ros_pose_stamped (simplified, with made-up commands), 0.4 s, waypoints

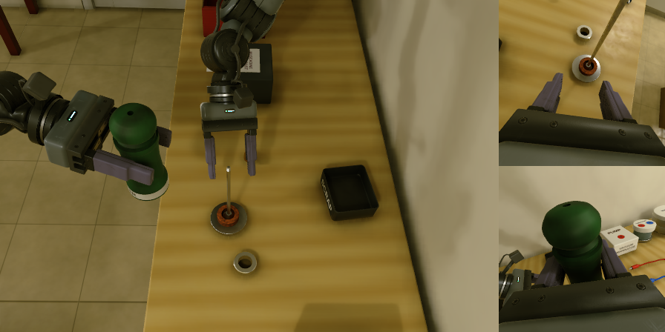R 424 24 1116, 69 70 -17, 71 -70 0, 54. L 374 169 922, 63 -28 -72, -37 -93 3, 61. Base. Camera 786 -60 1589, -49 32 -81, 50 86 4
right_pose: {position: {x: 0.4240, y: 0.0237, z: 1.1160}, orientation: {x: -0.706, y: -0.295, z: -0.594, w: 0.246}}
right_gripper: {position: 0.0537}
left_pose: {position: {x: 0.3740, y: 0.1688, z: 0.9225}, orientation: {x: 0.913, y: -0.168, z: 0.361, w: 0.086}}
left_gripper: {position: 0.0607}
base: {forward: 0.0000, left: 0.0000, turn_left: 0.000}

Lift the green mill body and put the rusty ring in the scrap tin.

right_pose: {position: {x: 0.4241, y: 0.0237, z: 1.1165}, orientation: {x: -0.709, y: -0.294, z: -0.592, w: 0.246}}
right_gripper: {position: 0.0440}
left_pose: {position: {x: 0.3821, y: 0.1549, z: 0.9185}, orientation: {x: 0.883, y: -0.208, z: 0.409, w: 0.095}}
base: {forward: -0.0001, left: 0.0005, turn_left: 0.000}
